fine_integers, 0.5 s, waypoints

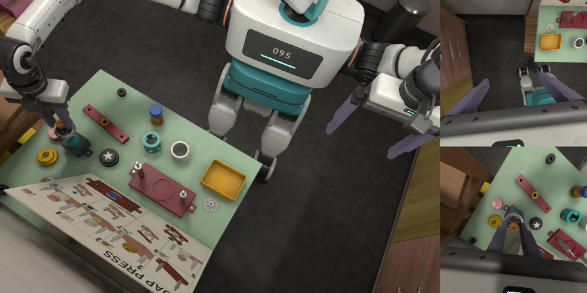R 504 -475 1010, 0 0 -100, -32 95 0, 32. L 350 225 1220, 0 0 -100, 0 -100 0, 128. Camera 745 -13 1758, -43 -5 -90, -36 92 12
50430,-47544,100951,-5138,30969,-10,3242,34991,22475,121972,31406,8,0,12800

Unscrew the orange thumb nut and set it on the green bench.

50450,-47535,101030,-5150,30951,-7,42,34976,22485,121972,31406,7,1,12800
